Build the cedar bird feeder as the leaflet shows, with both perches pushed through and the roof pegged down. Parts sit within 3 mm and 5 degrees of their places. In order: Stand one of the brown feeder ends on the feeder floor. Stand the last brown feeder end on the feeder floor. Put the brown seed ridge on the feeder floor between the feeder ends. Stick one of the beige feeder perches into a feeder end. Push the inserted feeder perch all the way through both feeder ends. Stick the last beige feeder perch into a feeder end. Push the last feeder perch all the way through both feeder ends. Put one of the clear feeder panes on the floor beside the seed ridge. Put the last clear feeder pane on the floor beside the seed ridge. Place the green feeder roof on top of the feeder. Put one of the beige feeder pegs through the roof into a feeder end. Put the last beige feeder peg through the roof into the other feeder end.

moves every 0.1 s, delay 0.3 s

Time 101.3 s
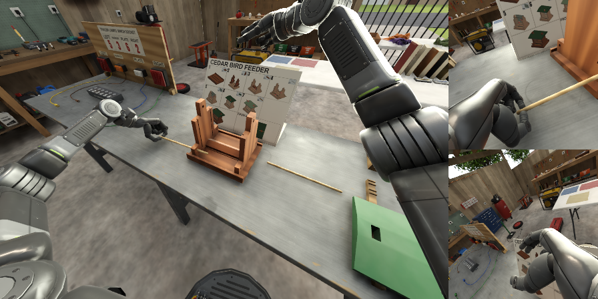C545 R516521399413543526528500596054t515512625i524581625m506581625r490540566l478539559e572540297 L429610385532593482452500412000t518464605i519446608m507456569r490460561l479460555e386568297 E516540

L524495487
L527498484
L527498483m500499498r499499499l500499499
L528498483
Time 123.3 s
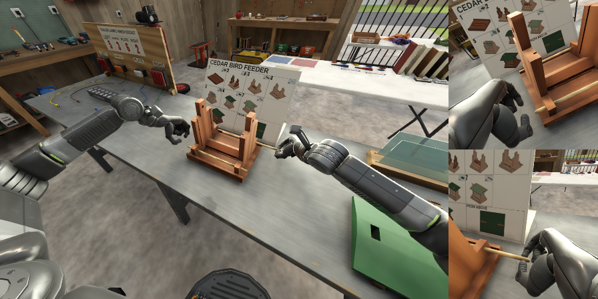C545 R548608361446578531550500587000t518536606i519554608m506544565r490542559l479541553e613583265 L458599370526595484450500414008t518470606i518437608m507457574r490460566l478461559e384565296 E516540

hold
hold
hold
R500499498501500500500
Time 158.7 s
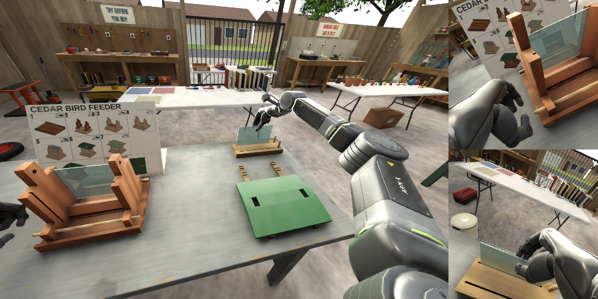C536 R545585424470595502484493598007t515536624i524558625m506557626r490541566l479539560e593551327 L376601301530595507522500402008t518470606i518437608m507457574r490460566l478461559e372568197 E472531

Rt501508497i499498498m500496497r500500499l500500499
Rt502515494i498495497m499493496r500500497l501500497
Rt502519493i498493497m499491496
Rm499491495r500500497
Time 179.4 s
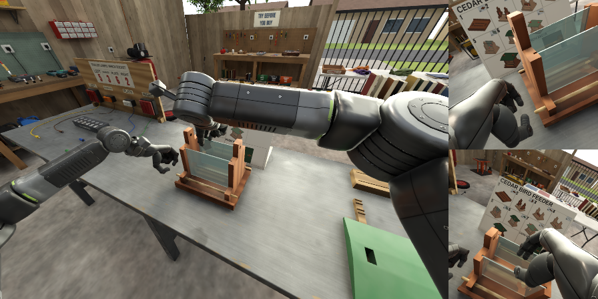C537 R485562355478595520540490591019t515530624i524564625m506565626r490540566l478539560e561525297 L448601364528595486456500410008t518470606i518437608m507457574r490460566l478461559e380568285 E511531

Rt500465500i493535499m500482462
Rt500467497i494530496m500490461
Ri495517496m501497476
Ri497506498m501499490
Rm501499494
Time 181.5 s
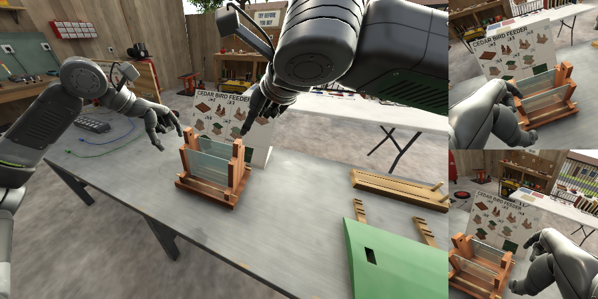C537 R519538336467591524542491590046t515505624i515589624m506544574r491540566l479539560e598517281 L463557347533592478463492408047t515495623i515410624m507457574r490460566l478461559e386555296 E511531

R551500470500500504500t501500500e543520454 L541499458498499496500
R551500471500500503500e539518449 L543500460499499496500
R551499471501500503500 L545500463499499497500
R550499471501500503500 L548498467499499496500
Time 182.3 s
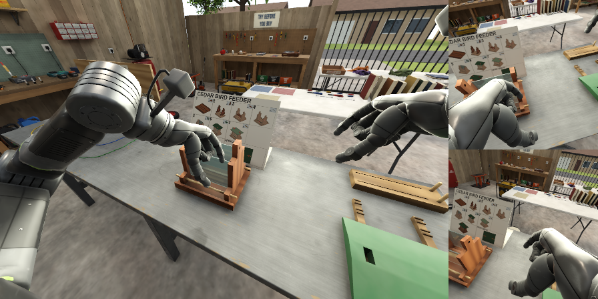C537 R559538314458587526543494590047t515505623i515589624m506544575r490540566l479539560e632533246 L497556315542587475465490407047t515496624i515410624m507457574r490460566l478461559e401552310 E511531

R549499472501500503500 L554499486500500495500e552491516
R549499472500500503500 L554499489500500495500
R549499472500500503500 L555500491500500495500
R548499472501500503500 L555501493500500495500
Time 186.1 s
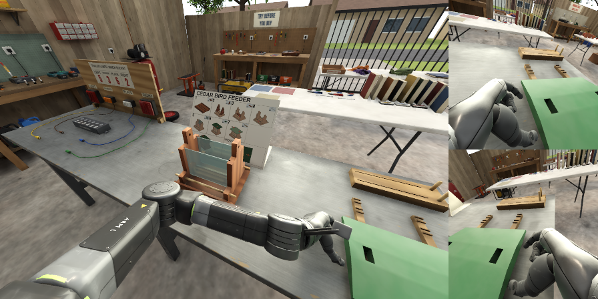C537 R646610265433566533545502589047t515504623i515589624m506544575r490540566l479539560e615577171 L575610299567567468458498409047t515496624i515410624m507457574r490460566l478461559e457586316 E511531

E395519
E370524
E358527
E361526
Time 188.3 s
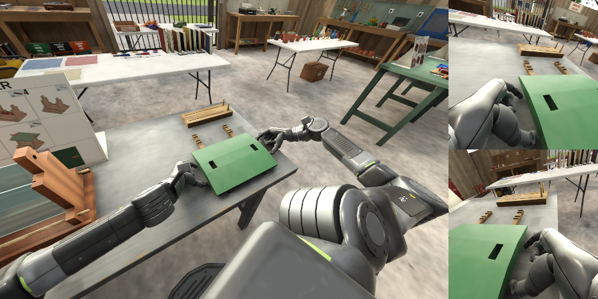C546 R550612372437567462450501586047t515504623i515589624m506544575r490540566l479539560e614576296 L487612335564567538553498415047t515496624i515410624m507457574r490460566l478461559e409586244 E454542

R490500494 L509499505t501500500l501501501e509499508
R492500496i501499500 L507499503e507500506
R494500496 Li502501501
Rt501499500i502499501 Lt503500500
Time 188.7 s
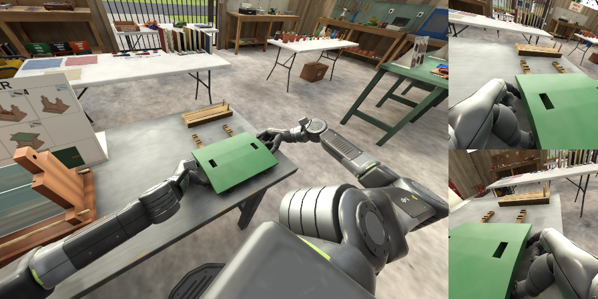C546 R547612371436567462450501587047t513505623i514590624m506544575r490540566l479539560e614576295 L490612337564567538553498415048t512496623i514410624m507457574r490460566l478461559e411586246 E454542

Rt502499500i503498501 Li503502501
R495498497 L504497501
R495486497 L504486500i504502501
R495471497 L504471500t504499500
R494458497i504498501 L504457500i504503501e498475513
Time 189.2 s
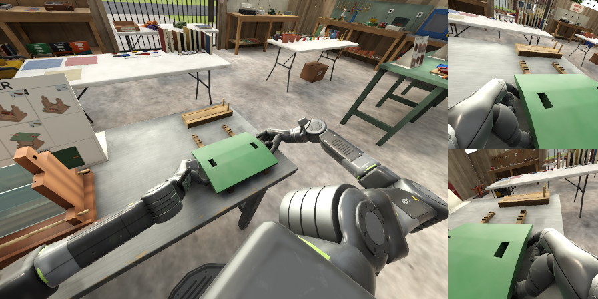C546 R547612370436567463451501587048t513504623i513590624m506544575r490540566l479539560e614576294 L490612337563567539554498416048t512496623i513410624m507457574r490460566l479461560e412587247 E454542

R495452496 L504451500i504503501e498469515
R495449496i504497501 L504448500t502500500e499468515
R495449496i505497501 L505448500t501500500i504504501e498460515
R494449497t501500500i505496501 L505449499t500500499e495443514
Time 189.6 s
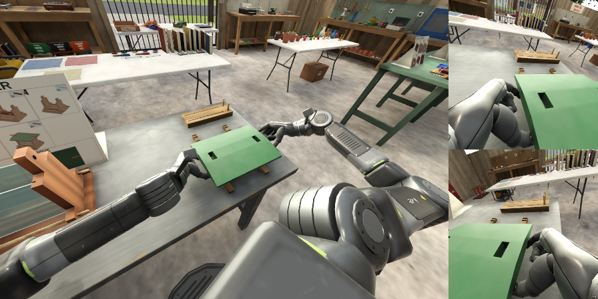C546 R547601370436567463452501588048t513504623i513590624m506544575r490540566l479539560e615573294 L490601337563567539555498416047t513495623i514409624m507457574r490460566l479461560e411582249 E454542

R494449496t500501500 L504449499t499500500e496438511
R492448495 L502448499e499449507
R491449494t499500500 L500449498501502500500e501462504
R486450493i504496501 L496450496t500500501i504504500e499468500
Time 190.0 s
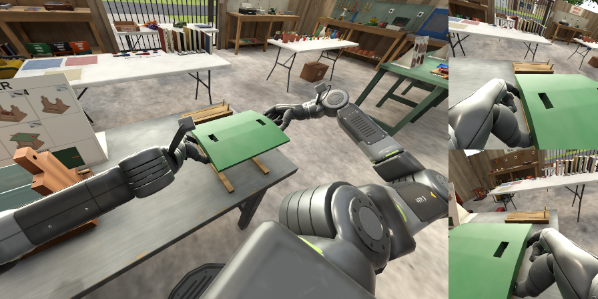C546 R547581370436567464452501588048t513504623i515590624m506544575r490540566l479539560e616568295 L490581337563567540555498416047t512495623i515410624m507457574r490460566l479461560e409566254 E454542

R482451491 L492451494t500499500
R475455488e494491520 L485455491t500499500
R468459485501497500500e492492522 L478459489t501499500
R461466482 L471465486t501500500
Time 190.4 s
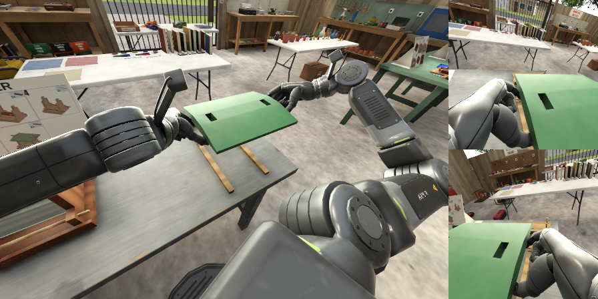C546 R544561369436567464452501588047t511504623i515590624m506544575r490540566l479539560e615563300 L488561336563567540555499417047t510496623i515411624m507457574r490460566l479461560e407549254 E454542

R456472480 L466472483i504503501
R453481478i504496501 L463481481
R455486480 L458486481
R454490480i501499500 L456491481501501501500i501500500
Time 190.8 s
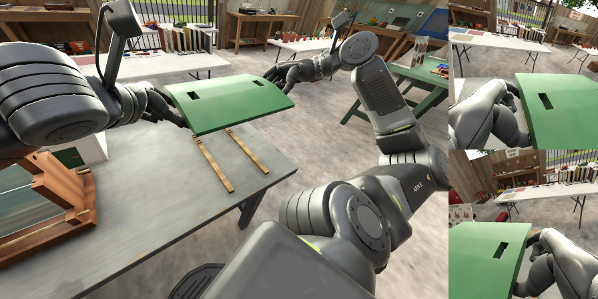C546 R533547364436568464452501587047t511504623i516589624m506544575r490540566l479539560e613560307 L477546331563566540555499416046t510495623i516412624m507457574r490460566l479461560e401540248 E454542

R454493480500499501500i501500500 L456495480i501499500
R453496479t502501501i501501500e489492520 L455497480i500498500
R453498479501499501500i500501500e486492522 L456498480
R453498479i500502500e483491524 L456498480t501501500i499498500
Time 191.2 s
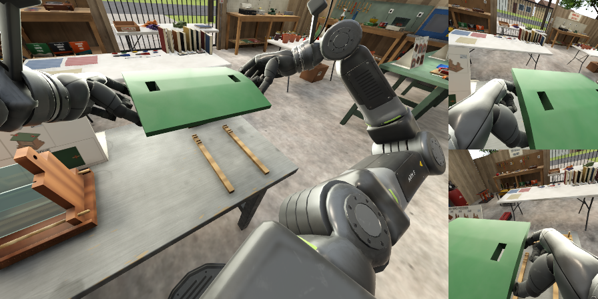C546 R517542358436568463450501587046t510504623i518586625m506544575r490540566l479539560e610555314 L463542325563566540554499416045t510495623i518414624m507457574r490460566l479461560e392541235 E454542

R454498479i499501499 L456499479
R454497479i499501499 L456498480i498499500
R454498480i498501499 L456498480
R454498480i499502500 L456498479i498499500
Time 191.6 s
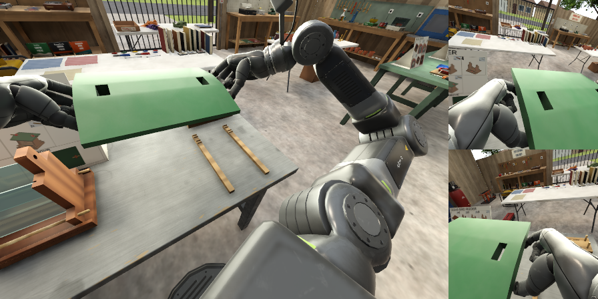C546 R497542349436568463450500586046t510505624i517588625m506544575r490540566l479539560e605551323 L442541316563566540554500416046t510495623i517411624m507457574r490460566l479461560e385545220 E454542

R454498480 L455499479501500501500t501500501
R455497479501500501500i500501500e462486527 L455498479
R455498479e460484524 L456498480
R455498479t503499500 L456498479
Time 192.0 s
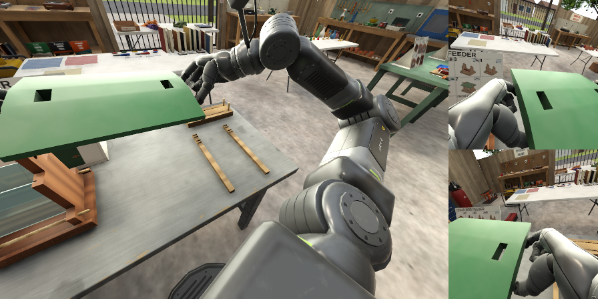C546 R478542341436568463449500586046t510505624i515589624m506544575r490540566l479539560e594546335 L424541309563566540554500416047t510496623i514410624m507457574r490460566l479461560e381549207 E454542

R455499480 L456499479i501501500
R456498480 L456497479t502499500
R456498480i500500501 L457498480
R456498480 L456498479
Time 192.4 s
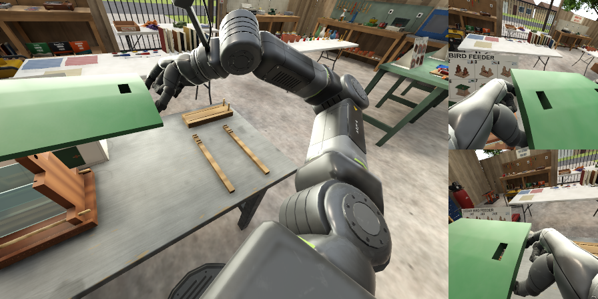C546 R460541334436567463449499586047t510505624i515590624m506544575r490540566l479539560e578540346 L406542301563566541554501416048t509496624i514410624m507457574r490460566l479461560e380553195 E454542

R456499480t502500500e449487508 L456498479i501501500
R455499480501500501500i501500500e447487504 L456499479501500501500
R456500481e449489501 L457500480
R457503481e449492498 L457502480i501500500
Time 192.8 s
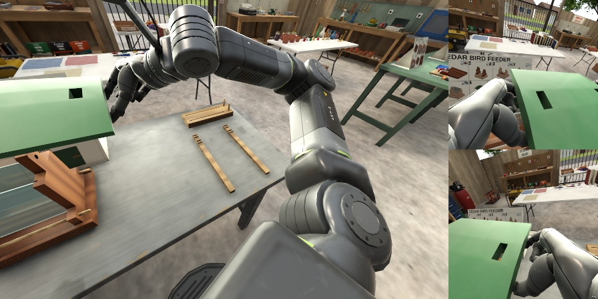C546 R442542326436567463449499586047t510504623i514590624m506544575r490540566l479539560e557535352 L388541293563566541554501416046t510495624i514411624m507457574r490460566l479461560e381554189 E454542

R458505482 L458504481
R461510483 L462509482
R466514485 L467514485
R476522489 L476521488e501505496
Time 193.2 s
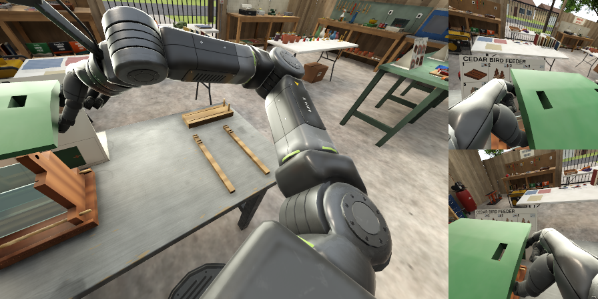C546 R423543318436568463449498586047t510504623i515590624m506544575r490540566l479539560e537531353 L370543286562566542554502416046t510495624i515411624m507457574r490460566l479461560e381555186 E454542

R485528493i501499499 L486527493e502508493
R494532497 L495531496
R499531499e496514501 L500530499i501500500
R502520500t503501500e499509501 L502519500
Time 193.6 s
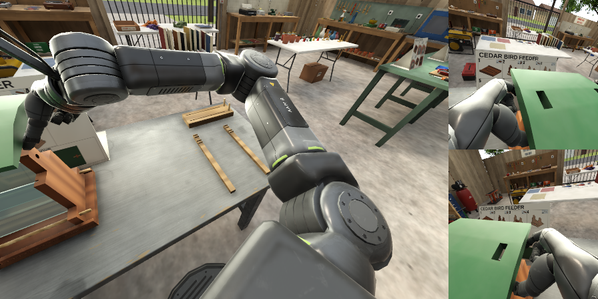C546 R411551313436568463449498586047t510504623i515590624m506544575r490540566l479539560e521532351 L357550280562566542554502416046t511495624i515411624m507457574r490460566l479461560e382556185 E454542

R502506500 L502506500
Ri501501501 Lt501500499
Rt502501500
Li500499501
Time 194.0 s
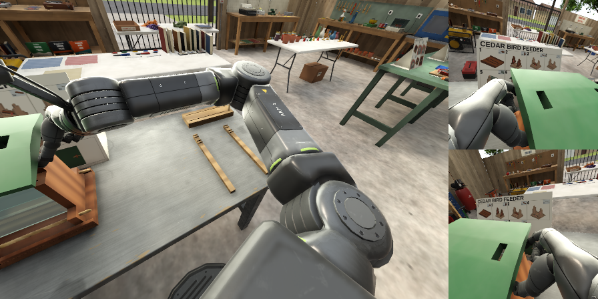C546 R409561312436567463449498586047t510504623i515588623m506544575r490540566l479539560e519538352 L356561279562566541554502416046t510495624i515411624m507457574r490460566l479461560e383561182 E454542

Lt500501500 E501500
E516497
E545492
Ri499500500 Li501501500 E580485
Li501502500 E612479
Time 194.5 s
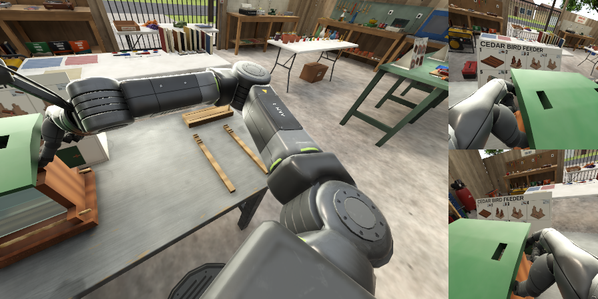C546 R409561313436567463449498586047t510505623i516590624m506544575r490540566l479539560e519538352 L356561279562566542554502416047t511495623i515410625m507457574r490460566l479461560e383561182 E454542

Li501502499 E634474
Lt501500501 E642473
E634474
Rt503501501i501499500 E612479
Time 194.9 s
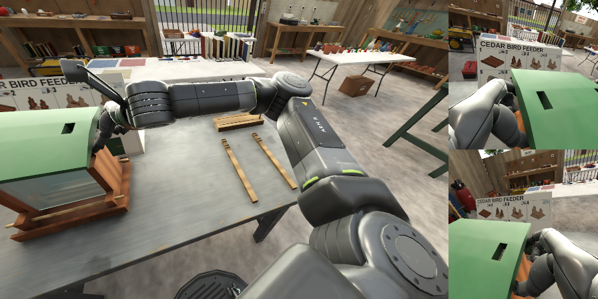C544 R426561328430567477467498594046t510505623i515590624m506544575r490540566l479539560e542538345 L367561306569566529537502407047t510495623i515410625m507457574r490460566l479461560e375561205 E465540

E578485
hold
Rt503502500
Li500499501
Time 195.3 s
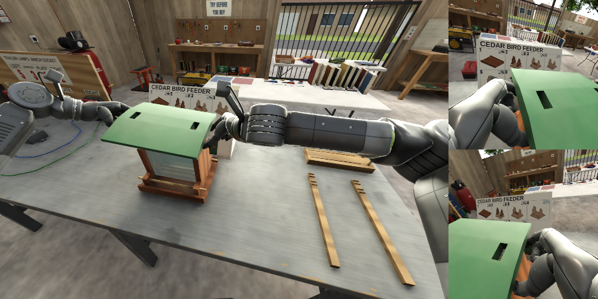C539 R496563352429567522528498596046t510505623i515590624m506544575r490540566l479539560e600540299 L435563369573566483475502403046t510496624i515412624m507457574r490460566l479461560e383563283 E501533

hold
hold
Lt501499500
hold
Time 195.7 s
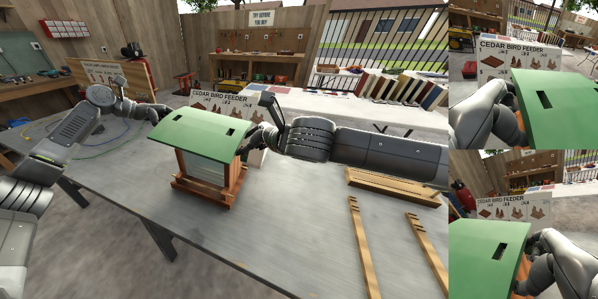C537 R514564351433567532542498591045t510506623i515589624m506544575r490540566l479539560e609541283 L456563377569566472461502408047t510495624i515411624m507457574r490460566l479461560e392563299 E510531

R502498499499501499500 L503501498499500500500i500501500
R504498498496501498500 L506505498496500499500
R506497497493501498500 L508508498494501498500
R506497497492501498500 L509509498493501498500i501501500
R505497497494501498500 L507508498494501498500
Rt503502501
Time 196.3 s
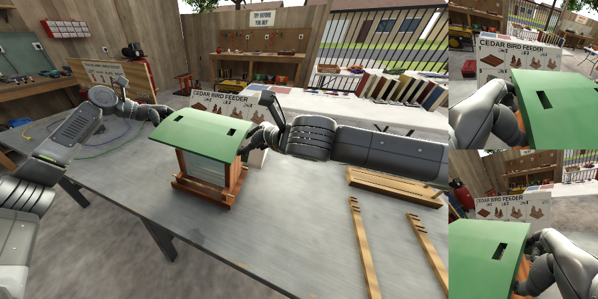C537 R515564351435569531543499590045t510507623i515589624m506544575r490540566l479539560e609540283 L457564377570565471461500408046t510495624i514410624m507457574r490460566l479461560e392564300 E510531

Lt501499499
hold
Rt503501500
R501499499 L502499498i501501499
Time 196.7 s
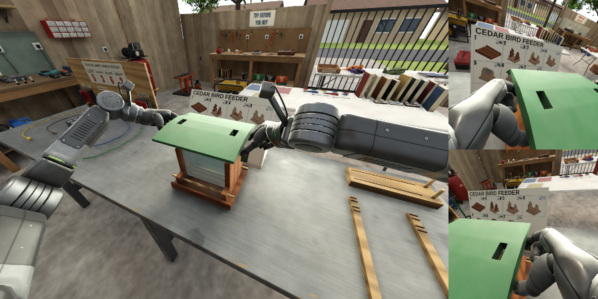C537 R517563350437573526544506590045t510507623i515589624m506544575r490540566l479539560e608537282 L460568376571560465460494409046t511495624i515411624m507457574r490460566l479461560e394566301 E510531

R501501498 L502502498
R501504498 L502504498
R500504498 L501504498i501500500
R500504499 L501503499t501501501i501500501
R500503499 L501503499
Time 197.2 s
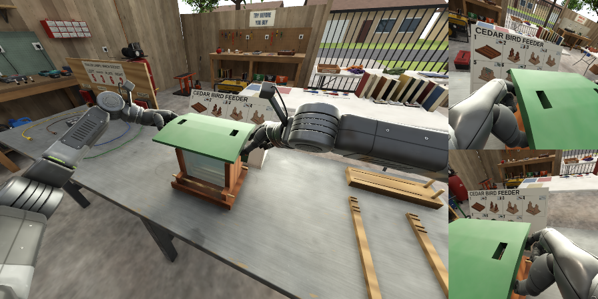C537 R517564350437573526544505590044t510507623i515589624m506544575r490540566l479539560e609538282 L460568376572560465460494409045t511493623i515411624m507457574r490460566l479461560e394566301 E510531

R501503499t503500500 L501502498i501500501
Rt502500500 L501501498t502501500
Lt503501500
R500498498i499500500 Lt503501500
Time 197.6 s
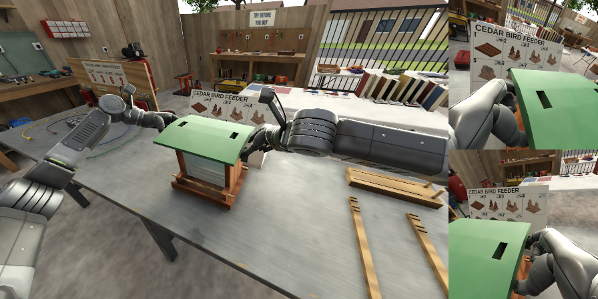C537 R517566350437573526544506590044t511507623i515589624m506544575r490540566l479539560e609539282 L460570376572560465460494409046t511494623i515411624m507457574r490460566l479461560e394567301 E510531

Lt503501500
R500502498 L502502498
R500510499 L502510498i500501500
R501517499i501500500 L502517498501501500500i499500500
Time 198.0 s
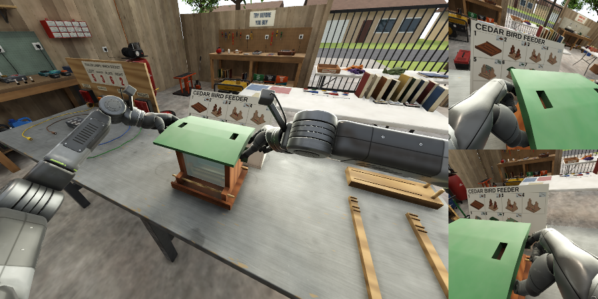C537 R517567350437573526544506590044t510507623i515589624m506544575r490540566l479539560e609539282 L460571376571560465460494409047t513495623i515411624m507457574r490460566l479461560e394567300 E510531

R501520498500501500500e500509501 L501519498t500501500
R501518498e500507501 L502518498t499500500
R500515498i501500500 L501516498i501500500
R500514499 L501514498
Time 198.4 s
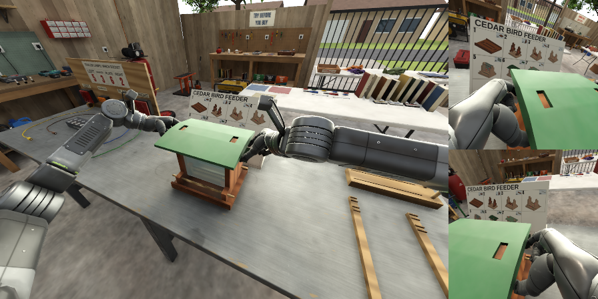C537 R517570350437573526544506590044t510507623i514589624m506544575r490540566l479539560e609542283 L460575376571560465460494409047t514496623i515411624m507457574r490460566l479461560e394569300 E510531

R500511499501500500500i501500500 L501511499
R501509499 L501509499
Rt502499500 Lt502500500
Rt503498500
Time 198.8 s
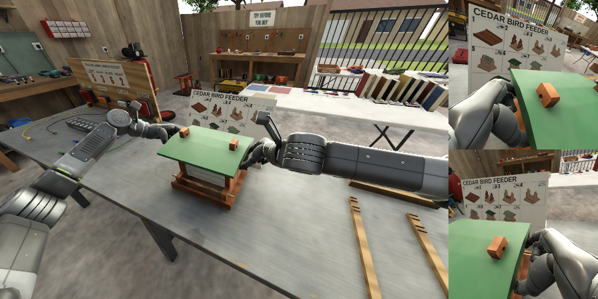C537 R517578350437573527544505590044t510507623i515589624m506544575r490540566l479539560e609545283 L460582376571560464459494409047t513495623i515411624m507457574r490460566l479461560e394572299 E510531

Rt502497500i499500500
Rt502498500
hold
L502498498
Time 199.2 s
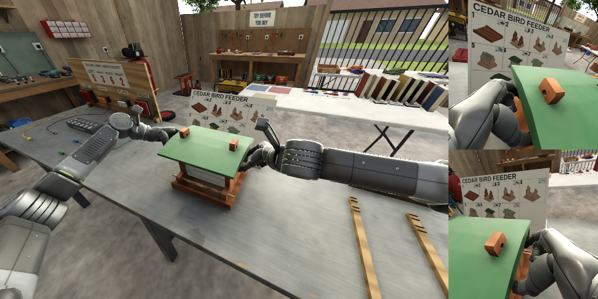C537 R517580350437573527544505590046t514506623i515589624m506544575r490540566l479539560e609547283 L460585377571561465459494409047t514495623i515411624m507457574r490460566l479461560e394573299 E510531

R502499498 L503498497
R502499497 Lt498500500
L502498497
hold
L502498498t502500500
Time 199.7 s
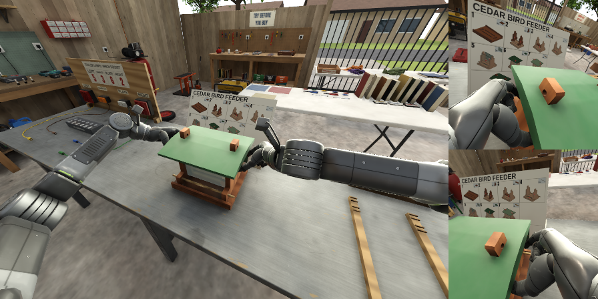C537 R517580350437573527544505589047t515505623i515589624m506544575r490540566l479539560e609547283 L460585376571561465459494409047t514495623i515411624m507457574r490460566l479461560e394573299 E510531

Li501502500
R508499496 L497498501
R518499491 L490499504t499500500
R527499487 L480497508t501500500
R529498486e522499477 L472494511i500499500
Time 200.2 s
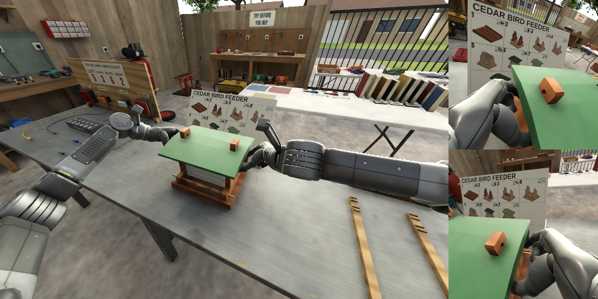C537 R518580350437573527544505590047t515505623i515589624m506544575r490540566l479539560e610547283 L460585376571561465459494409047t514496623i515410624m507457574r490460566l479461560e394573298 E510531

R522498490e516496482 L469492513
R511498495e509497490 L470491512
L478487509
R500499499 L488478505
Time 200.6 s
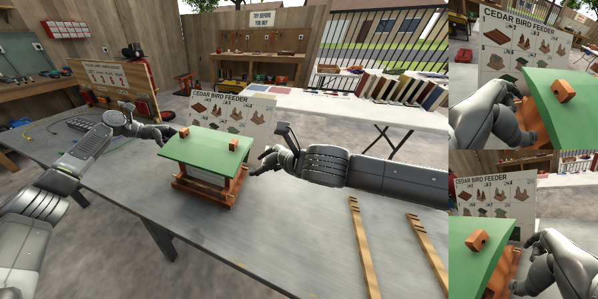C537 R528580345437573528545505589047t515505623i515589624m506544575r490540566l479539560e617548276 L451584380571560464459494409047t515496623i515411624m507457574r490460566l479461560e394572300 E510531

L496465501
L500451499
L501442498e505470508
L501441498e507467509
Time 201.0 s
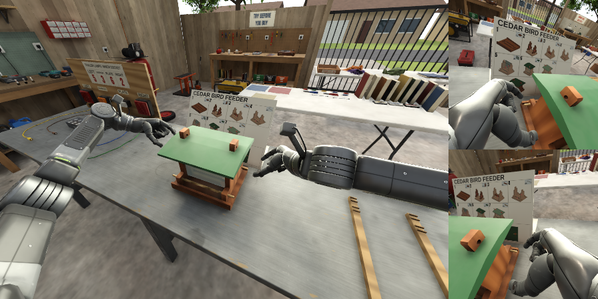C537 R529580345437573527544505590047t515505623i515589624m506544575r490540566l479539560e619547273 L443578384571560464459494409047t515496623i515411624m507457574r490460566l479461560e397567303 E510531

L501446499
L501453499
L501468499
L501485498
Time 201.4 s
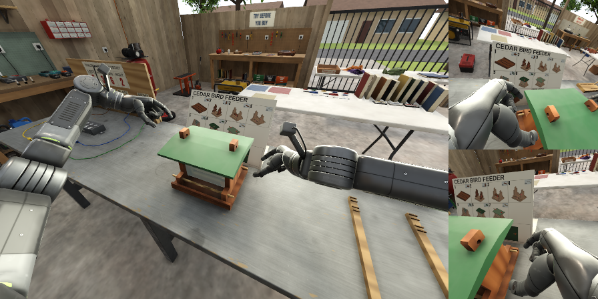C537 R529580345437573527544505590047t515505623i515589624m506544575r490540566l479539560e619547274 L443558384571561465459495409047t515496623i515411624m507457574r490460566l479461560e399556307 E510531

hold
hold
hold
hold
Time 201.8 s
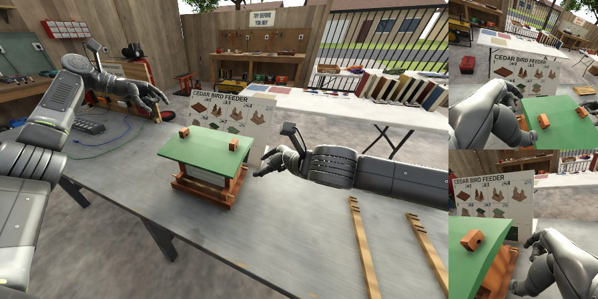C537 R529580345437573527544505590047t515505623i515589624m506544575r490540566l479539560e619547274 L443545384571561464459494409047t515496623i515411624m507457574r490460566l479461560e402548309 E510531

B500499499
B499495492
B499488481
B498479468
B496471457
